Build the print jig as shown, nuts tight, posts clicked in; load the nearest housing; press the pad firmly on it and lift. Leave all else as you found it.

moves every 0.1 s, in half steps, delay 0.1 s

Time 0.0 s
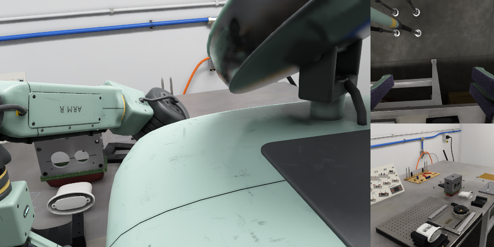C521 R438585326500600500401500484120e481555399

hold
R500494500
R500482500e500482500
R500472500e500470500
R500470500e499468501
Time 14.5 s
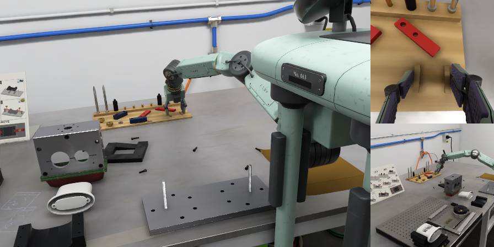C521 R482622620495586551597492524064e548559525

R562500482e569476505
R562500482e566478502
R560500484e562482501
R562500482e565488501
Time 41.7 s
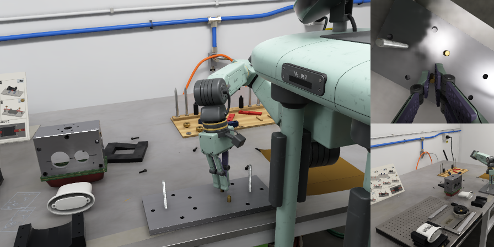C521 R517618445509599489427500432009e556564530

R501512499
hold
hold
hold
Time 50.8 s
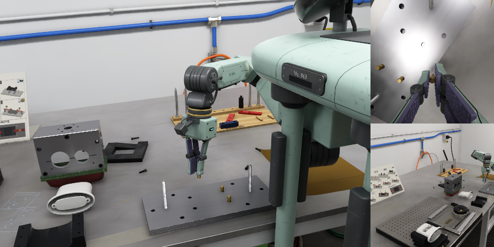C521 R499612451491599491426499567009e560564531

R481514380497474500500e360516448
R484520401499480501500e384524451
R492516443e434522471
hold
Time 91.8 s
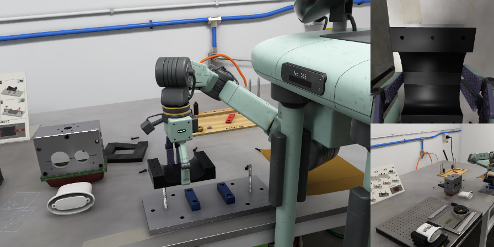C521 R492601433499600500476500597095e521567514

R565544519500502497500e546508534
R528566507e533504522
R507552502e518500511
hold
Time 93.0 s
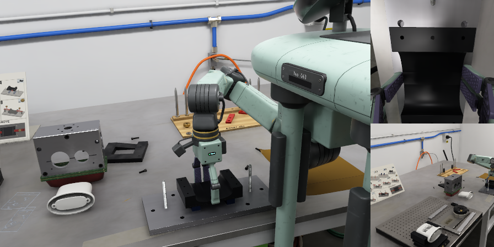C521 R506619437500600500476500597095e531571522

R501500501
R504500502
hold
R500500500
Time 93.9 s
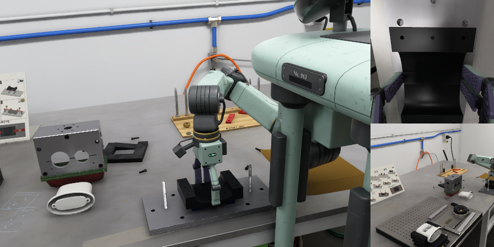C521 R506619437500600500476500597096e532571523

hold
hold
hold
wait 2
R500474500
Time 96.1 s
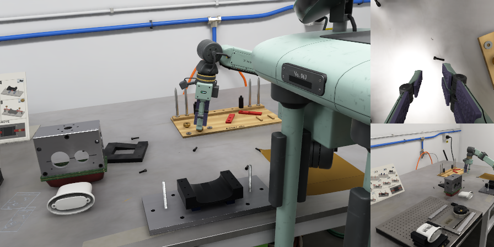C521 R506602523483598502516501599034e600574532

R498500636504518507500
R498500639505518509500
R498500639507518507500
R496500637507518507500
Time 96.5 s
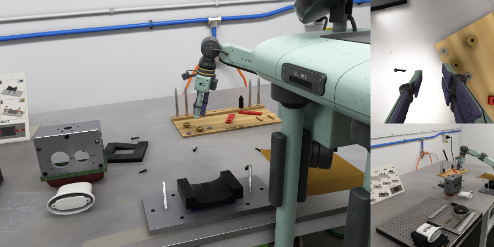C521 R506602551478597506529500596034e602577532

R495500639505520509500
R495500636504520507500
R495500636505518506500
R496500637507518507500
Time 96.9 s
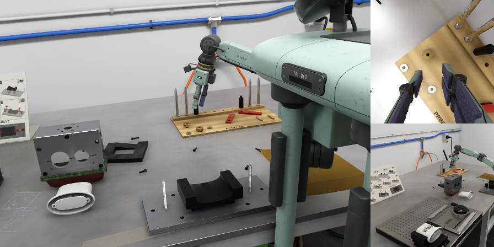C521 R506602580474596511541500591034e597577533

R497502634507518507500
R496514616505514506500
R495526588504510504500
R494522551
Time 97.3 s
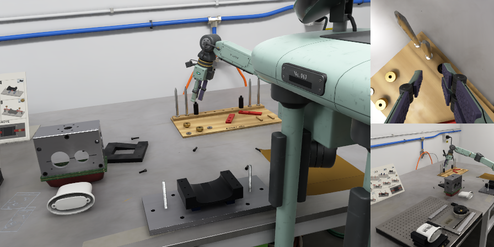C521 R506604605472595516551501586034e585577536

hold
R496500501
R497500500503502500500
hold
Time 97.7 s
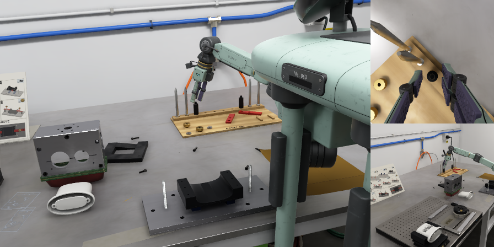C521 R506605609471594517552500585034e581578536

hold
hold
hold
R500520500
R500538500
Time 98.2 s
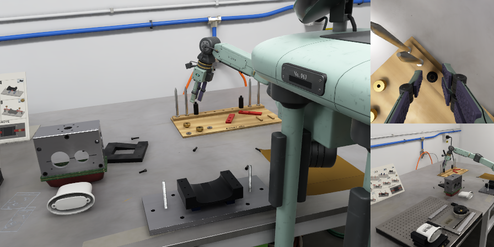C521 R506606610471594518553500585034e581578536

R500548500
R500542500e510530505
R501526499
R501514499
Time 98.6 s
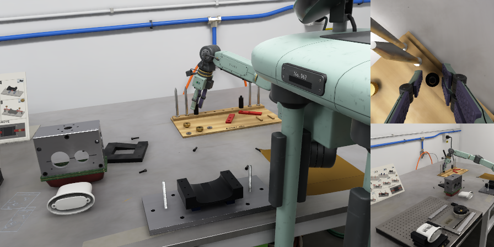C521 R506615609471594518553500585034e584583537

hold
hold
R499500501500500500478
hold
hold
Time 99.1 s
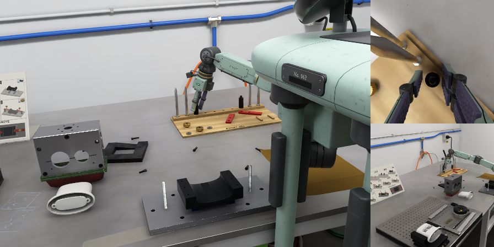C521 R506616609471594518553500585034e584585537

hold
hold
hold
hold
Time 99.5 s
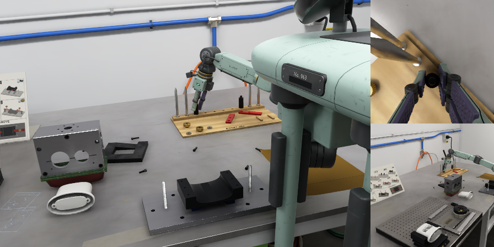C521 R506616610471594518553500585021e584585537

hold
hold
hold
R501478499
R500454494500496500500
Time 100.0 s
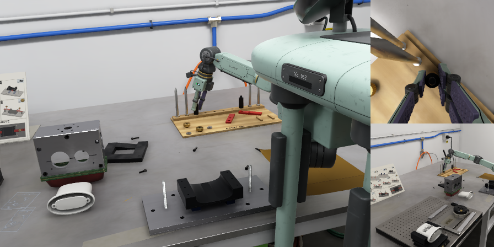C521 R506616610471594518553500585021e584585537

R493434471500482500500
R486428443500468500500
R481440407500450500500
R477456381500436500500
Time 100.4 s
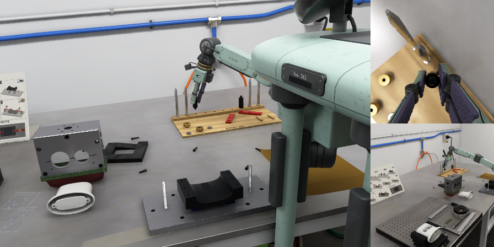C521 R504604604469594515542500591021e584579536

R474480368500430500500
R472492364497428500500
R472498361497428500500
R472500361497428500500
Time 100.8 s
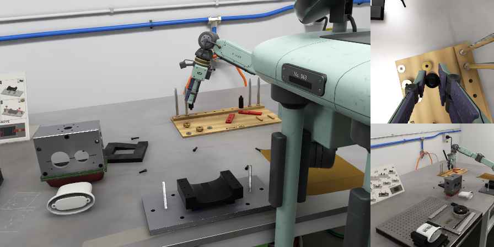C521 R499598578466594500496499600021e590580536

R472500361497430500500e491500502
R471500360497430500500e483492502
R473498358499428499500e480478499
R472500361499428499500e470480500
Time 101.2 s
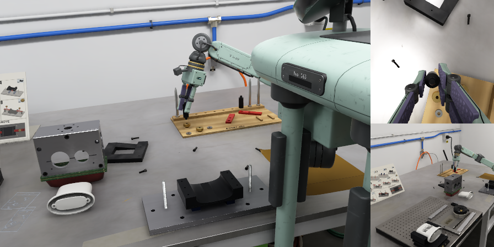C521 R493598549471594483449499586021e589581536

R472500361497428500500e459488502
R472500361497430500500e451478499
R474500363497430500500e441474497
R472498361500430500500e424488498
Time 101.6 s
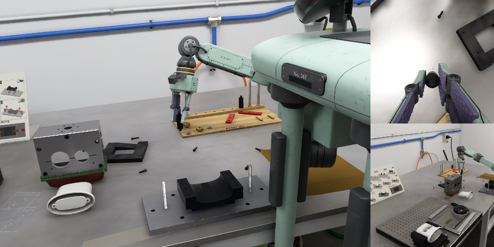C521 R488598520483594471413500550021e581576536

R472500361499428501500e407502498
R472500361497428500500e396502491
R475500364499432499500
R474498363500430500500e386488471
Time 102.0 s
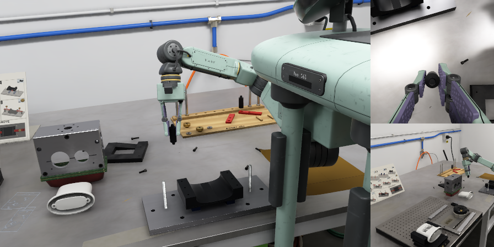C521 R482599492499594466400500501021e563575535

R474500363500428500500e389466457
R474500365499430501500e388468447
R474498363497430500500e379482436
R472500364497432500500
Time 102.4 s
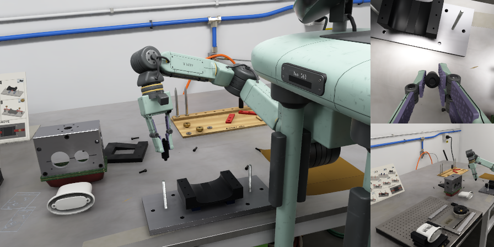C521 R477599464516594471412500452021e540570527

R474510368500436500500
R476526380500446503500
R481554407499466501500
R488574441
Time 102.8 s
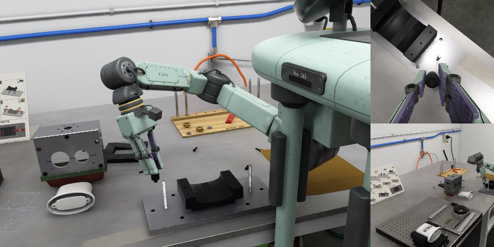C521 R471601436528594481443501418021e515570510

R494556476
R499524493
hold
hold
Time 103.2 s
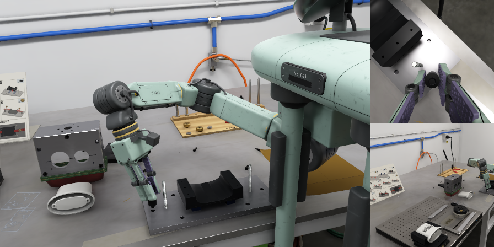C521 R470612428529594482448500415021e509575506

hold
hold
R499500501
R498504504
R498508504
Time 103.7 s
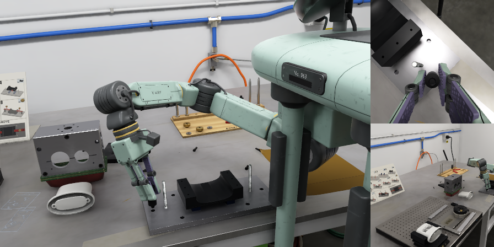C521 R470612428529594482447500415021e509575506

R499510501
R500508500
R500506500
R499504499
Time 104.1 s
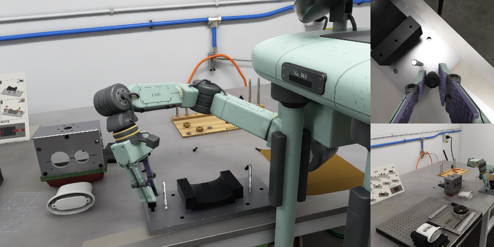C521 R470613429529594482447500415021e509576507

R497504497
R500502497
R503502500
R504502502
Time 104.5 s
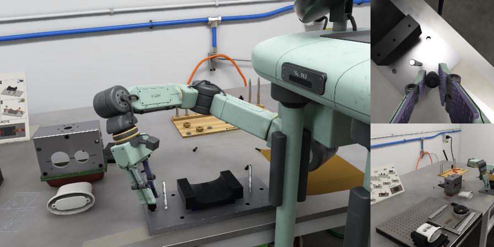C521 R469614428529594482447500415021e509577506

R503500503
R498500504
R496500504
R497508503
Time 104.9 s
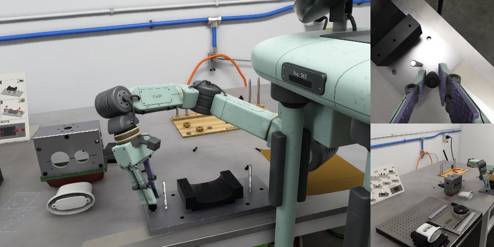C521 R470615429529594481447499415021e510577507

R500514500
R501510499
hold
hold
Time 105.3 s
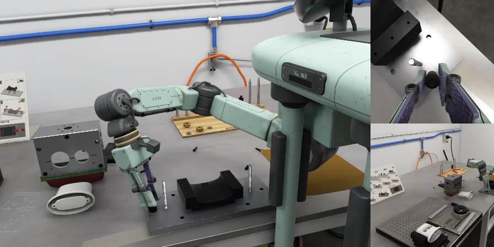C521 R470616429529594481447499415021e509578507

R500502500500500500513
hold
hold
hold
hold
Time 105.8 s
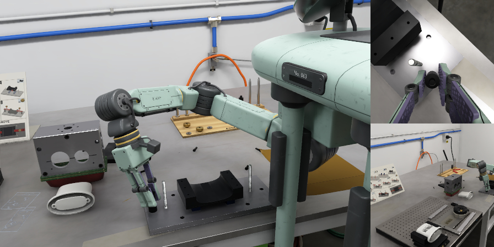C521 R470617429529594482447500415023e509578507

hold
hold
hold
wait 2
R500482500
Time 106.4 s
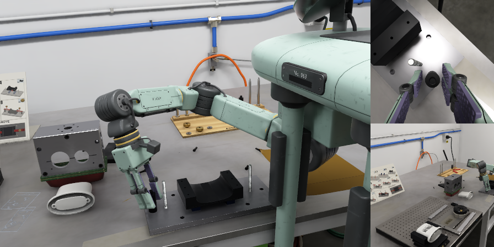C521 R470617429529594482447500415034e509578507

R501460501
R504426510500504500500e513456496
R508406527500512500500
R520428565497536500500
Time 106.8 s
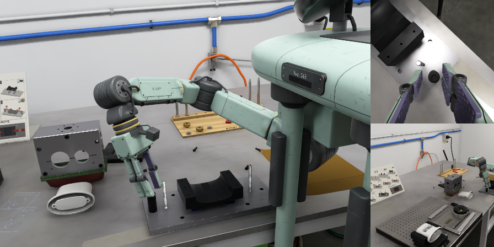C521 R470606430528594481445499416034e510574506

R530470599494558500500
R535494624494570500500
R538500627494572500500
R540500625494572500500
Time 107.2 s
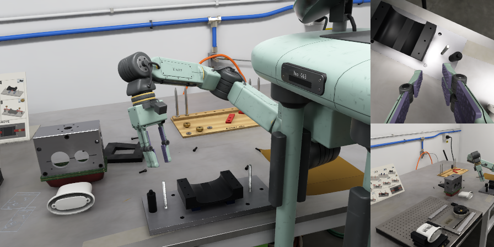C521 R476599451517593468417497445034e529570521

R538500627493570498500e650510557
R535500624493570498500
R535500627496572498500
R538500627496570498500
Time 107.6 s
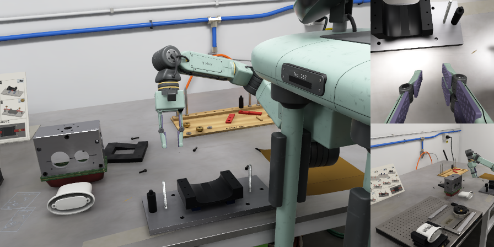C521 R484599477498591459400495494034e560572534

R537500625494570500500
R537500625494570500500
R538500627494570500500
R540500623497568500500
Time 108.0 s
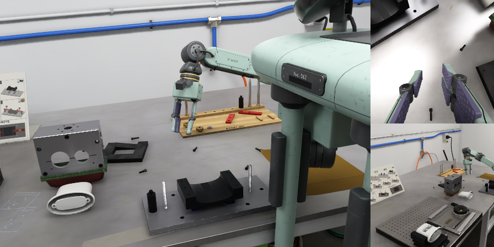C521 R492599503478590462410496544034e588575535

R541500624497570500500e594494473
R547500624494572500500e587490468
R550500622494570500500
R554500621499572501500
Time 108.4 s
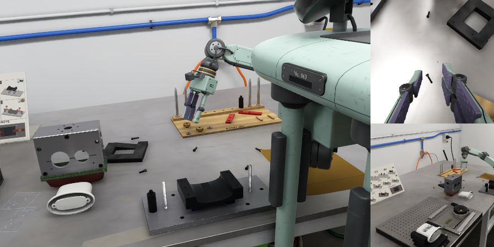C521 R501599529461588474443499582034e607575530

R556500619501572504500
R560500618504572504500
R564500617504570504500
R567500614504570504500
